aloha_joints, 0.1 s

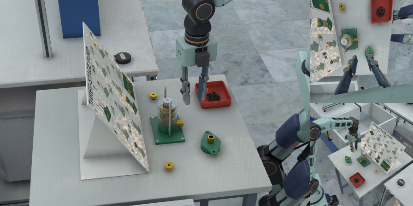R joints -42 21 -16 97 6 62 90, 449 241 173, 0 0 -100, -91 -41 0, 32. Torso joints 366. Base. Camera 466 1402 1059, 6 -78 -62, -100 -8 0
[-0.740, 0.369, -0.276, 1.700, 0.111, 1.089, 1.574, 0.23, 0.366, 0.000, 0.000, 0.000]

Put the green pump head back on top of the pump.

[-0.822, 0.346, -0.271, 1.810, 0.106, 1.006, 1.738, 0.26, 0.366, 0.000, 0.000, 0.000]
